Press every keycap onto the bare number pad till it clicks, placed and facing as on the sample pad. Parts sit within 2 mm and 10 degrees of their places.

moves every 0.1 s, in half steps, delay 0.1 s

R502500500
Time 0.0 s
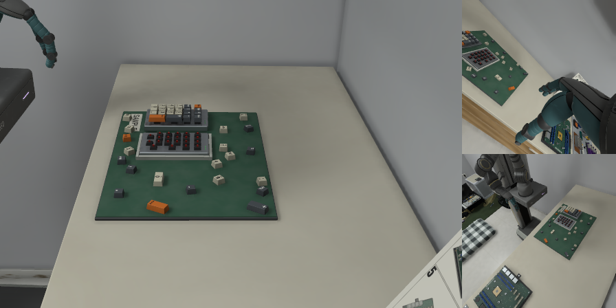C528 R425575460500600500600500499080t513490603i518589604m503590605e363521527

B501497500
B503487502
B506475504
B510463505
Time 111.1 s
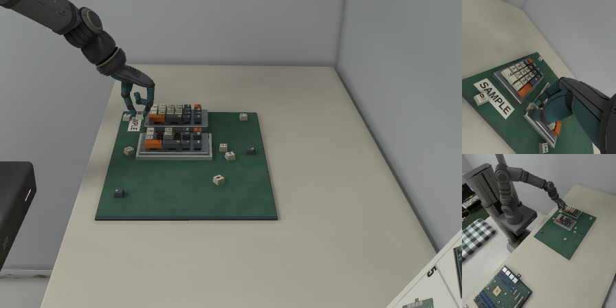C528 R456634544498600500598502520003t513528604i513551605m506536557e387550484

R542494476501424496500m500500497
R542498476501426496500
R544498476500424498500e549508469
R542500478500422498500e567514457
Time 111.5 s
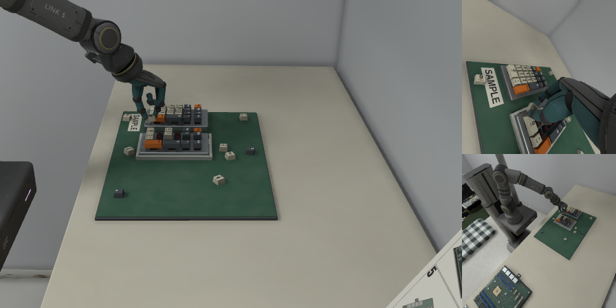C528 R462634540499600499581501559003t513528604i513551605m506536554e388550481

R544496478502420498500m500501499
R550496473504404499500
R559498468504386501500
R559502466504388501500
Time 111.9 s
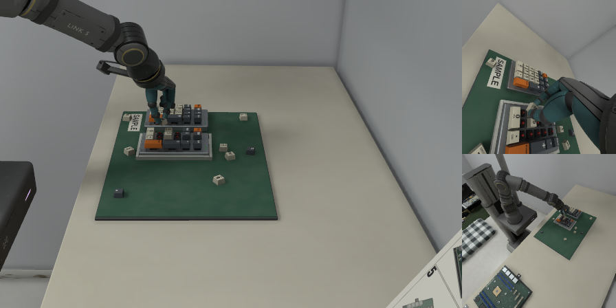C528 R469634537499600499546502589003t513528604i513551605m506537553e399552474

R549506469502408498500
R532512476502440498500
R516516488
R507516495
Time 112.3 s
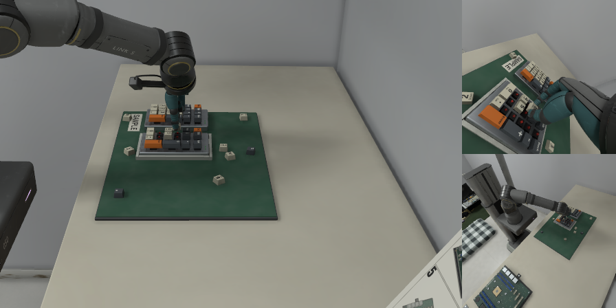C528 R476635532500600500500500600003t513528604i513551605m506537553e416563465

R502512498
hold
hold
hold
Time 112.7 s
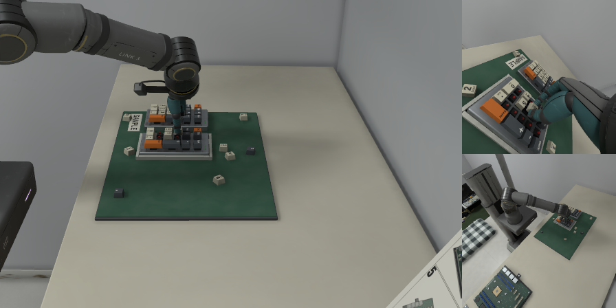C528 R477637532500600500497500600003t513528604i513551605m506537553e419565465

hold
R498504498
R496510497
R498512500
R498512500
R500512500
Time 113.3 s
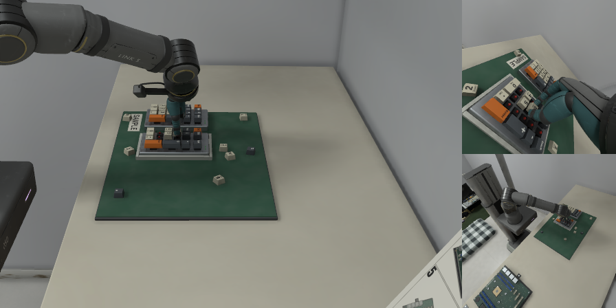C528 R476638532500600500497500600003t513528604i513551605m506537553e419565465

R500514498
R500516498
R500518498
R500518498
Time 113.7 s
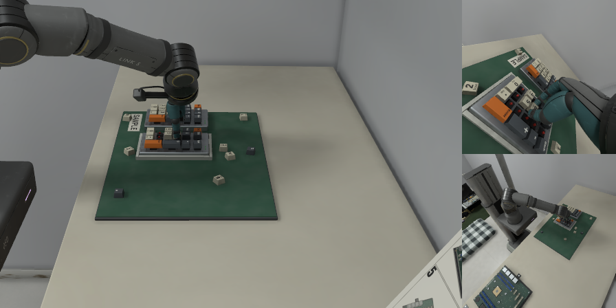C528 R476640532500600500497500600003t513528604i513551605m506537553e420566465

R500518498
hold
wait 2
R500506500t501505499i501494499
R500498500t500499500i500499500
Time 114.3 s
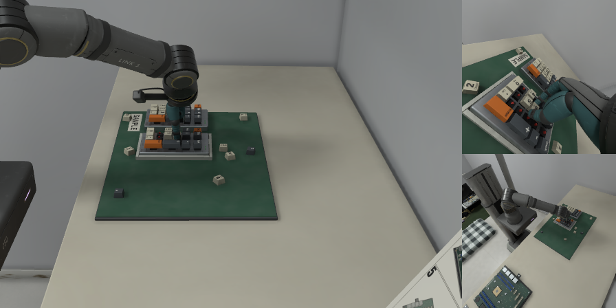C528 R476641532500600500497500600003t513528604i513551605m506537553e420566465

R500494500i500501500
R500490498t500499500i500502500
R500478498t500498500i500502500
R508466497t500497500i500503500
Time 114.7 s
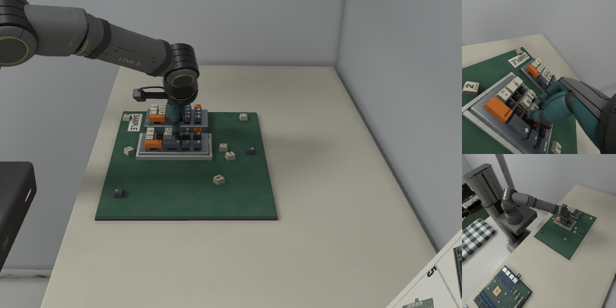C528 R476640532500600500497500600006t512526605i513553606m506537553e419566465

R548468491500502500500t500496500i500503500m500500501
R591480483500506500500i500503500m500500502
R629494476500508500500m500500505
R637504473500510500500m500500505
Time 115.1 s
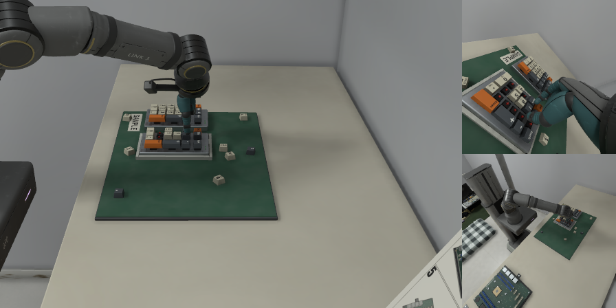C528 R484635531500600500499500600012t512523605i513556606m506537554e421567466

R602520478m500500505
R559532486m499501503
R527534498m499500502
R514528504m500500502
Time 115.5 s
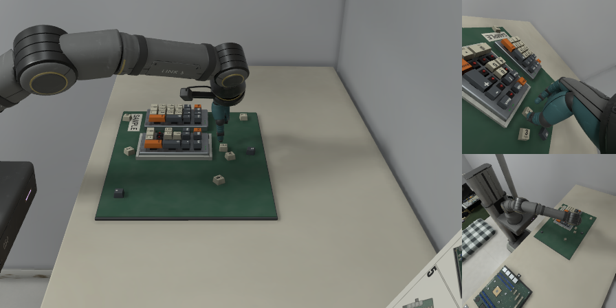C528 R500638528499600500502500600012t512522605i513557606m505538560e431579470

R507520507
R505512505
Rm500500501
hold
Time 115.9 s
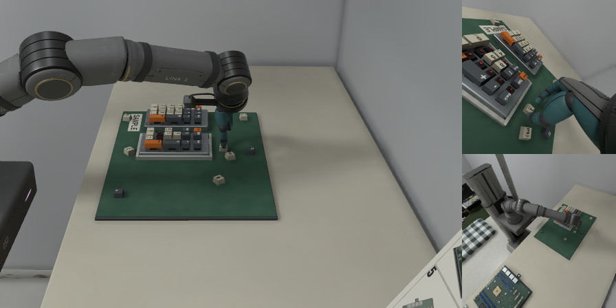C528 R501642529500600500502500600012t512522605i513557606m506537561e433582471

Rm500499501
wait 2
R500506500
R500512500
R498516500
R498514500
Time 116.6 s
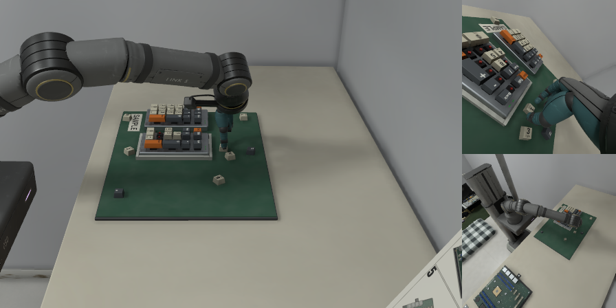C528 R501643529500600500502500600012t512522605i513557606m506536562e433583471

hold
hold
hold
hold
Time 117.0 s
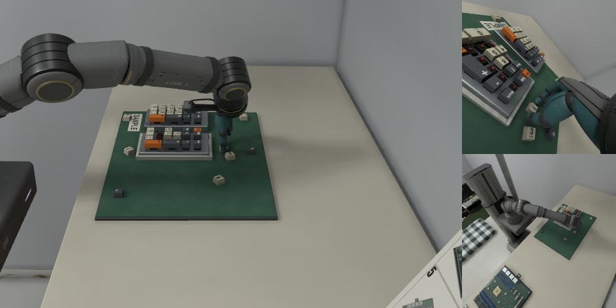C528 R501645529500600500502500600012t512522605i513557606m506536562e434583471

R500500500t501503500i500496500
R500500500500498500500t500505500i500494500
Ri500494500
R500500498t500505500i500493500
R500500498500500500500t500505500i501493500
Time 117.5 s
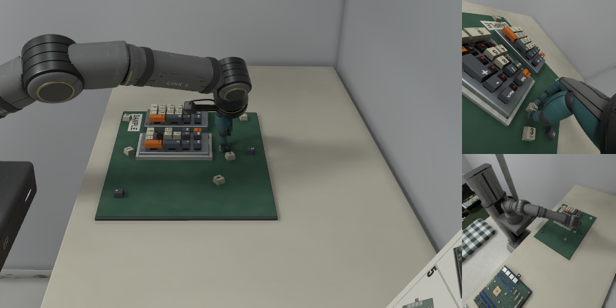C528 R501645529500600500502500600006t512526605i513552606m506536562e434583471

R500498498t501503499i501495498
R500492498t501507497i502491496m500500498
R494480499t501511496i502489495m500500497
R462452509
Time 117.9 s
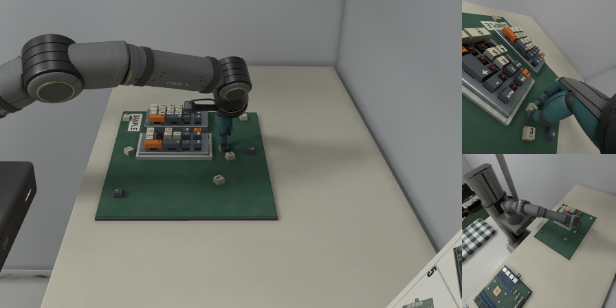C528 R501644529500600500502500600004t513526605i514550605m506536562e434583471

R423432517500498500500t501512497m500500497
R377438527500494500500m500500497
R346462533500492500500
R342488532
